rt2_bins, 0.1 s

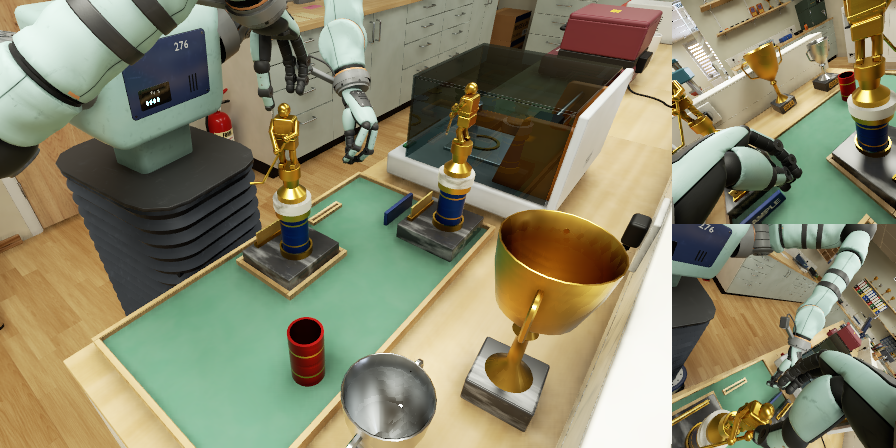R 465 -92 1164, 1 0 -100, -18 98 0, 48, tips 13 9 104, 17 70 105, 3 70 105. L 473 61 1004, -9 -33 -94, -97 26 0, 0, tips 13 -45 103, 22 -41 102, 4 -40 102. Camera 819 -492 1351, -45 66 -60, 83 56 -1

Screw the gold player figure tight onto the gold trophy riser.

0 128 128 120 128 130 135 130 128 129 128 128 127 128 128 127 128 128 128 128 128 128 128 255 128 128 128 128 128 128 128 128 128
